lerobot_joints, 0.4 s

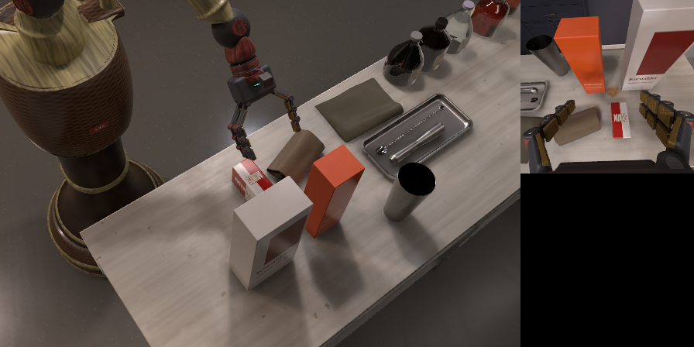R joints -30 1 39 94 111 -22 91, 660 256 211, 67 -1 -74, -1 -100 0, 125. Torso joints 446. Camera 1143 -249 1255, -36 36 -86, 60 80 8
{"j1.pos": -30.1, "j2.pos": 1.1, "j3.pos": 39.0, "j4.pos": 93.7, "j5.pos": 110.8, "j6.pos": -21.5, "j7.pos": 91.5, "grip.pos": 94, "t1.pos": 446.4}

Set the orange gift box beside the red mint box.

{"j1.pos": -31.5, "j2.pos": 8.5, "j3.pos": 26.2, "j4.pos": 90.0, "j5.pos": 124.6, "j6.pos": -26.2, "j7.pos": 76.7, "grip.pos": 94, "t1.pos": 446.4}
